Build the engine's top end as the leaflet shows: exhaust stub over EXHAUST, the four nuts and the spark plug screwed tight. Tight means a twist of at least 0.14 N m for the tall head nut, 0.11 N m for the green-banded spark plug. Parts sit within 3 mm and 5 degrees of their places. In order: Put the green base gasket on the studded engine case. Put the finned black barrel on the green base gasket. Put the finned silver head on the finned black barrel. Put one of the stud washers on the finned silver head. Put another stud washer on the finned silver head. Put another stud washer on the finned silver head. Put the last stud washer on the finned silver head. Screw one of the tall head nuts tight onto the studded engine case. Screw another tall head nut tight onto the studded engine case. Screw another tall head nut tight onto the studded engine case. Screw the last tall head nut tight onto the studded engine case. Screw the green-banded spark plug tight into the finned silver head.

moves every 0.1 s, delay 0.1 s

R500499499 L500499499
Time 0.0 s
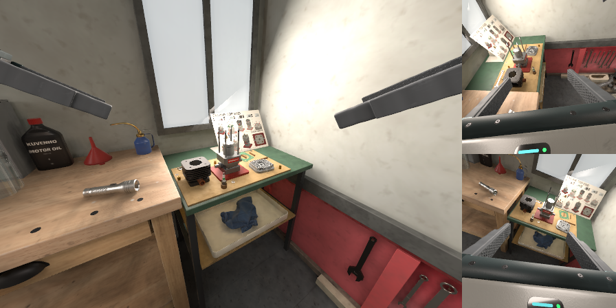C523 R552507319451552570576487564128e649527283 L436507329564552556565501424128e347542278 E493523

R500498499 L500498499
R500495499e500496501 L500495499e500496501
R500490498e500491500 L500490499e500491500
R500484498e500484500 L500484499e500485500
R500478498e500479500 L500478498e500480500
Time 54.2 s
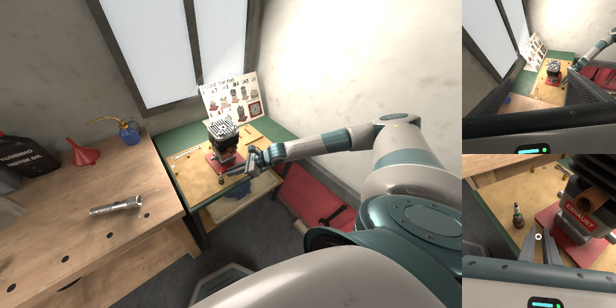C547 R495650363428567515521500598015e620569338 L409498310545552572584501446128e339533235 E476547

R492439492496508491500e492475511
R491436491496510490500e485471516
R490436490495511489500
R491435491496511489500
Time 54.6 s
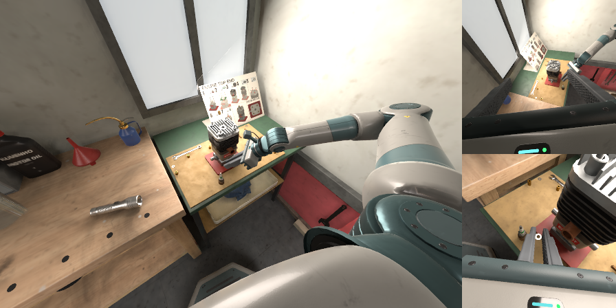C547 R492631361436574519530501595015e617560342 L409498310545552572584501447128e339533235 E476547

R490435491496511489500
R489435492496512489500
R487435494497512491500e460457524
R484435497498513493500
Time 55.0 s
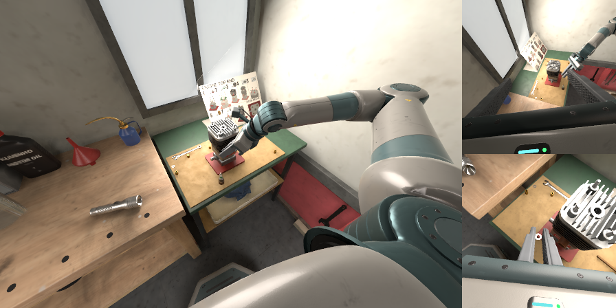C547 R489610358448582523542502591015e607548350 L409498310545552572584501447128e339533235 E476547

R479438505501513498500
R474445513504514503500
R472460524507512509500
R472476533510511513500
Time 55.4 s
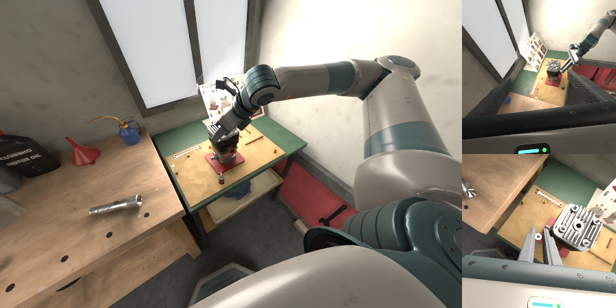C547 R482590361453583531555500583015e596537355 L409497310545552572584501447128e340532235 E476547

R476487544512510515500e494513505
R482493554511510515500e498519503
R492497561509510511500e501517501
R501501562505510506500e503512500
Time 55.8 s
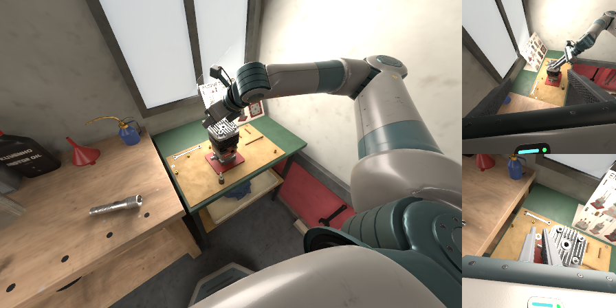C547 R474586375446571546565500576014e595543356 L409498310545552572584501446128e339533235 E476547

R506510550503509503500
R506516535
R505515519
R503509509501502500500
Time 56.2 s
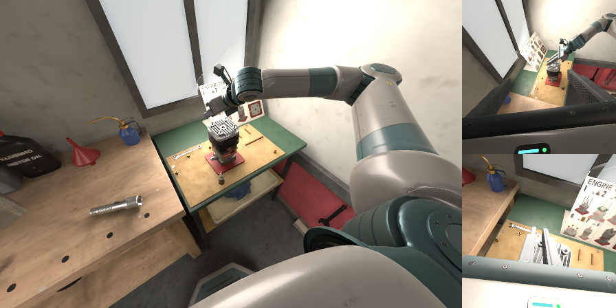C547 R475588390448568552571500570014e595545356 L409498310545552572584501447128e339533235 E476547

hold
hold
hold
R501499499
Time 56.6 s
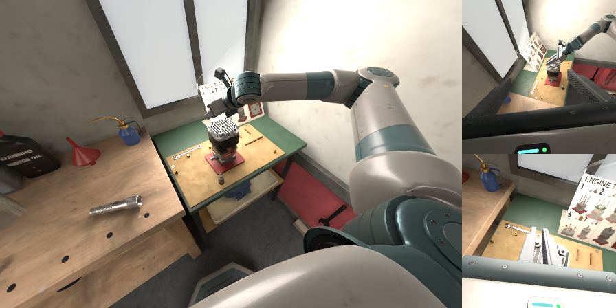C547 R475591393449567554572500569014e595547356 L409498310545552572584501446128e339533235 E476547

hold
hold
R502499499
hold
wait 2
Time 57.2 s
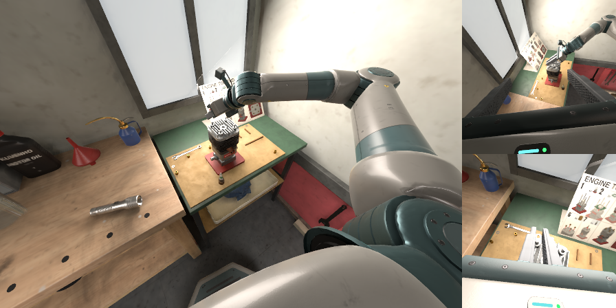C547 R476591393449567554572500569014e595547356 L409498310545552572584501446128e339533235 E476547

R502502496
R504504494
R504506495
R503506497
hold
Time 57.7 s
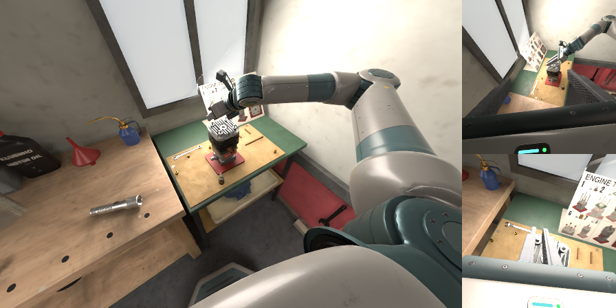C547 R477593391449567554572499569014e596548356 L409498310545552572584501446128e339533235 E476547

hold
hold
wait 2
R500500499
R500501499
